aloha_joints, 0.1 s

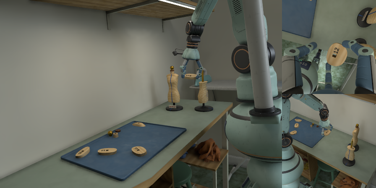R joints 30 0 129 16 39 62, 329 -159 271, 17 3 -98, -23 -97 -7, 79, tips 0 -44 146, 43 22 146, -44 23 146. Torso joints 295. Base. Camera -171 978 419, 58 -79 -19, -81 -58 -9
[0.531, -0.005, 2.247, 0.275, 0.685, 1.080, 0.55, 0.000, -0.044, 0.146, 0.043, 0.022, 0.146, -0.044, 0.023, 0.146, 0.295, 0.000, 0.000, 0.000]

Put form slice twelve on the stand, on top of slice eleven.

[0.680, 0.040, 2.141, 0.336, 0.778, 1.147, 0.45, 0.000, -0.044, 0.146, 0.036, 0.021, 0.146, -0.036, 0.021, 0.146, 0.295, 0.000, 0.000, 0.000]
